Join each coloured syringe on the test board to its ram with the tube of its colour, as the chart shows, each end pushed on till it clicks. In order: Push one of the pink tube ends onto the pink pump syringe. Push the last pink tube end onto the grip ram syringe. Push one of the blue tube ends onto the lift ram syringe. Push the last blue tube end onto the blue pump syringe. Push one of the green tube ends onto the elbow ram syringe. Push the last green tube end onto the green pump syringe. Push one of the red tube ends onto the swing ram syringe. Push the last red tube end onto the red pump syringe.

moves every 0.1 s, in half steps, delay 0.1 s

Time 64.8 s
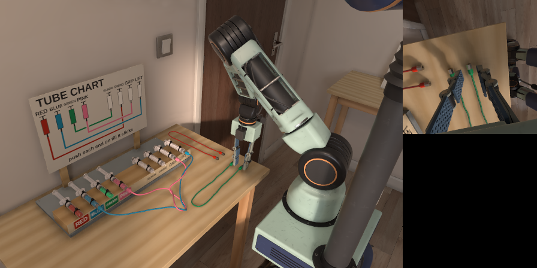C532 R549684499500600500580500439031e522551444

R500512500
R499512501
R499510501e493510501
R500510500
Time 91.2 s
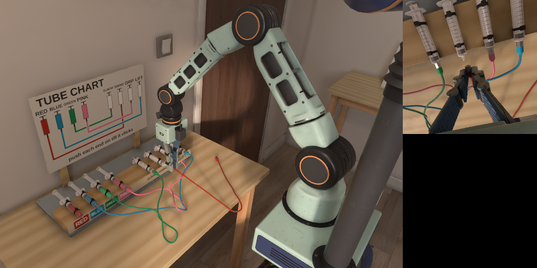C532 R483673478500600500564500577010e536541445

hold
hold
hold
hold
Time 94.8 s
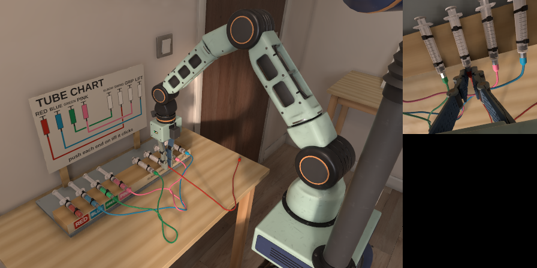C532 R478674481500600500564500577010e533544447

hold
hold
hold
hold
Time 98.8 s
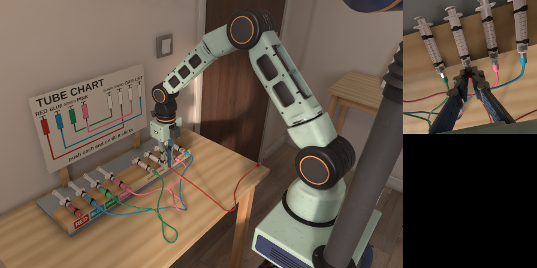C532 R478674481500600501564500577010e533544447

hold
hold
hold
hold
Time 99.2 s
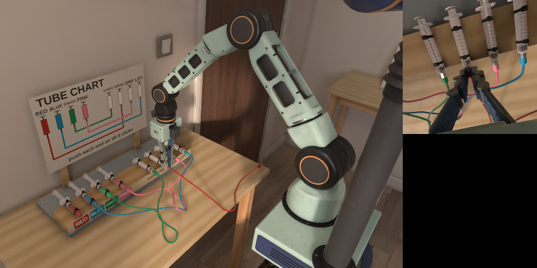C532 R478674481500600501564500577010e533544447

hold
hold
hold
hold
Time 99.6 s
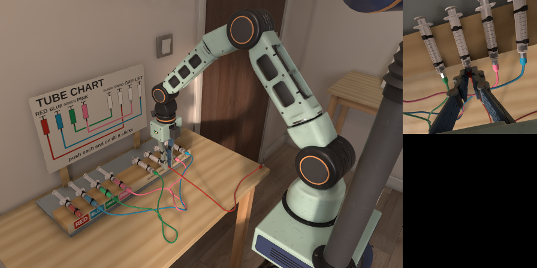C532 R478674481500600501564500577010e533544447

hold
hold
hold
hold
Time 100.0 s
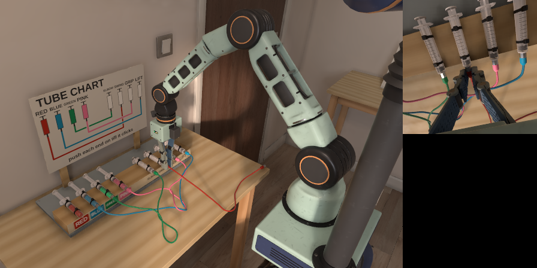C532 R478674481500600501564500577010e533544447

hold
hold
hold
hold
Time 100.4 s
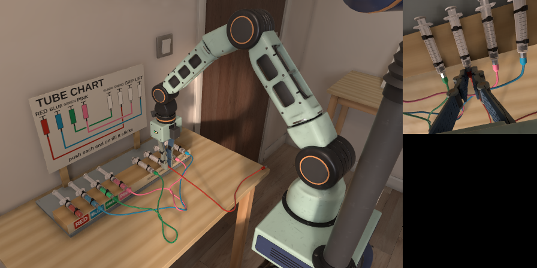C532 R478674481500600501564500577010e533544447

hold
hold
hold
hold
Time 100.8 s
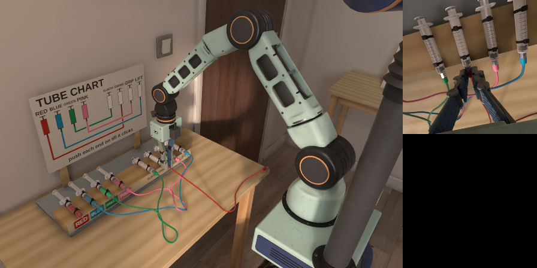C532 R478674481500600501564500577010e533544447

hold
hold
hold
hold
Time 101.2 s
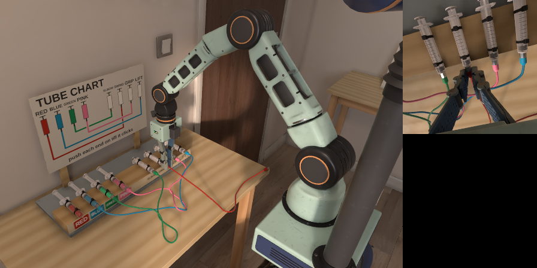C532 R478674481500600501564500577010e533544447

hold
hold
hold
hold
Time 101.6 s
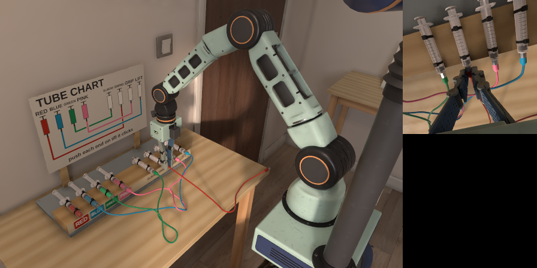C532 R478674481500600501564500577010e533544447

hold
hold
hold
R500500500500500500500
hold
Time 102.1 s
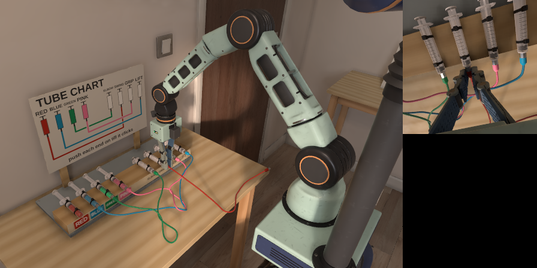C532 R478674481500600501564500577010e533544447

hold
hold
R500500500500500500521
hold
hold
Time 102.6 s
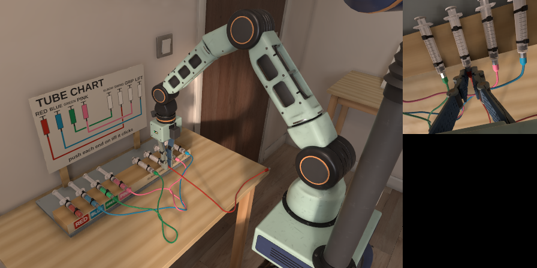C532 R478674481500600501564500577010e533544447

hold
hold
hold
R501490499500502500500
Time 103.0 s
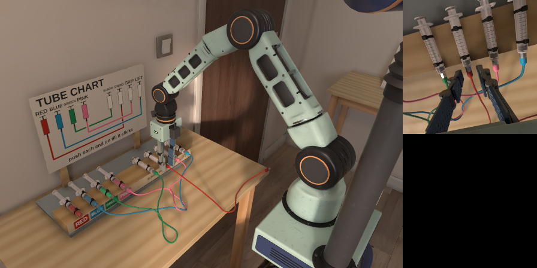C532 R478674481500600501564500577031e533544447

R507464496499504499500
R524444496499512499500
R558440503500528500500
R590454510500540500500
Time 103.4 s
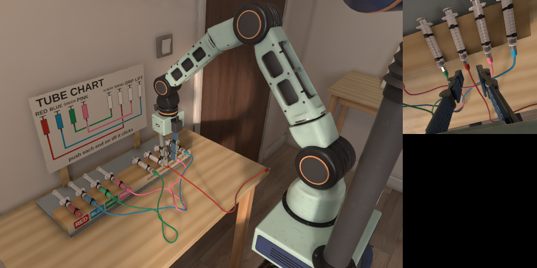C532 R484664481500600500572500569031e539537442

R611478518500550500500
R618498522499556499500
R618504522499560499500
R621504522499566499500
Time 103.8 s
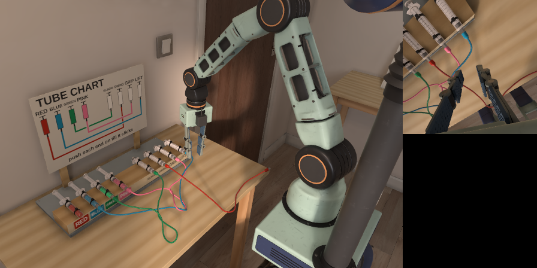C532 R509661485499600500594500535031e551530438

R623504521499570499500
R621506522499570499500
R621504522500570497500
R623504521500568497500
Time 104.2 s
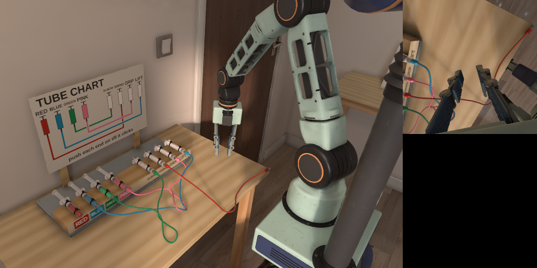C532 R535662490499600500599500483031e559527437

R621504522500566500500
R620508524500562500500
R618512522500558497500
R609530521500554497500
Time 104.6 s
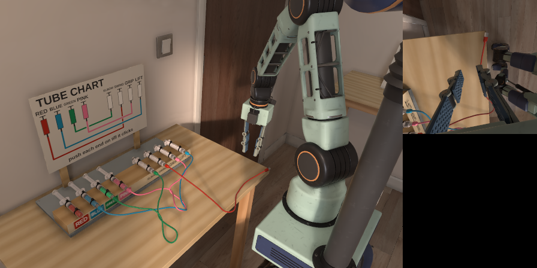C532 R562664495499600500580501440031e566526439

R586564517499546499500
R559586512499536499500
R527578505501520499500
R506554500
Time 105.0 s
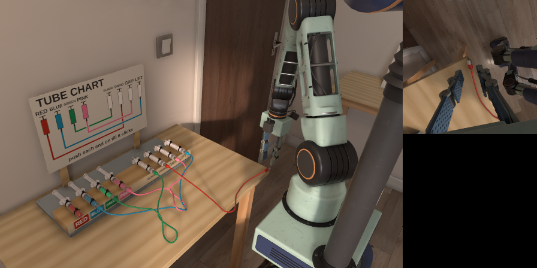C532 R575679498499600499560500420031e568534453

R499526499501500499500
hold
hold
hold
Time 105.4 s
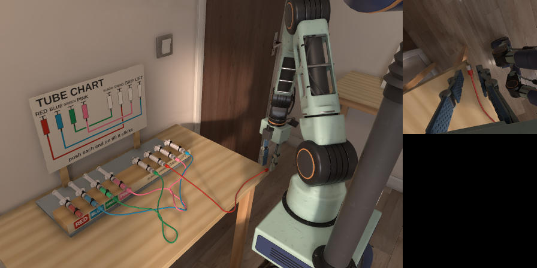C532 R575682497500600500560500420031e567536455

hold
R499502501
R497506500
R496510499
R497510497
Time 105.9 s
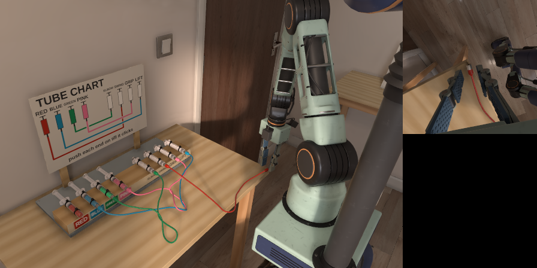C532 R575684497500600500560500420031e567536456

R500510500
R500512500
R500512500
R500512500
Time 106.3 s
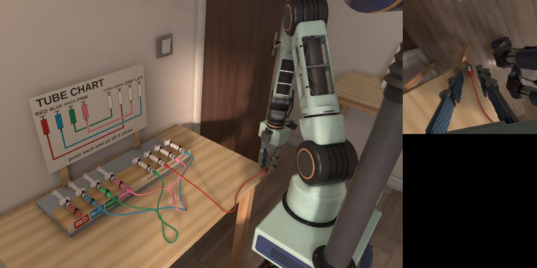C532 R575686497500600500560500420031e567538458

R500510500
R500510500
R500500500
hold
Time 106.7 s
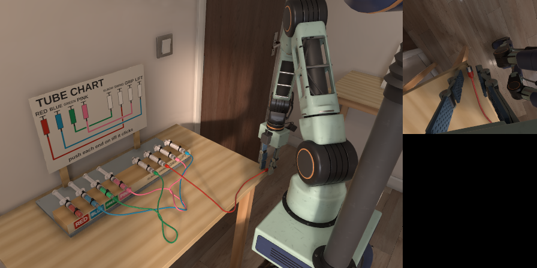C532 R575687497500600500560500420031e567538459

hold
hold
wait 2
R500500500500500500468
hold
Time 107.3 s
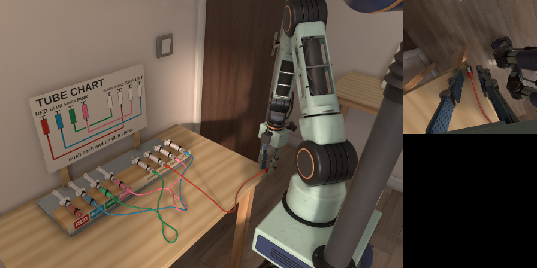C532 R575687497500600500560500420030e567538459

hold
hold
hold
hold
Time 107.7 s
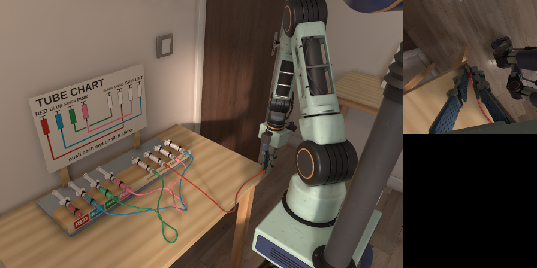C532 R575687497500600500560500420010e567538459

hold
hold
R500474500500498500500
R499446499500496500500
R490416493500490500500
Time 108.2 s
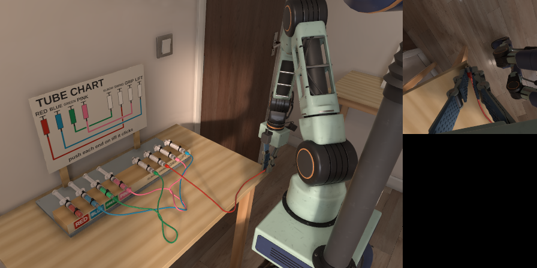C532 R575683497500600500561500421010e567535454

R479404484499482499500
R451420466499476499500
R422450450499474499500
R405478439499472499500
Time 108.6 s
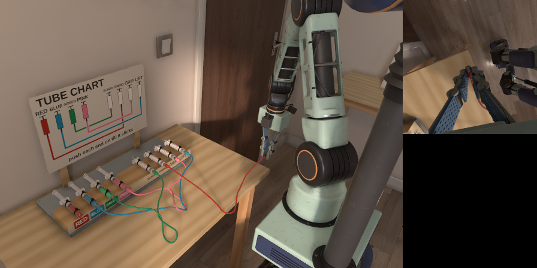C532 R567666492500600501572501430010e566525437

R399494436499468499500
R399500436499466501500
R398500437499466501500
R399500436499464501500
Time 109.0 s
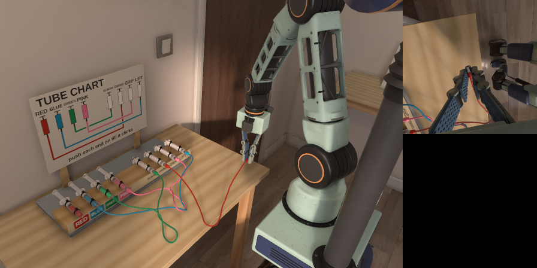C532 R545664479501600501586500449010e561523428

R399500436499462501500
R399500439499462501500
R398500437499460501500
R399500436499460501500
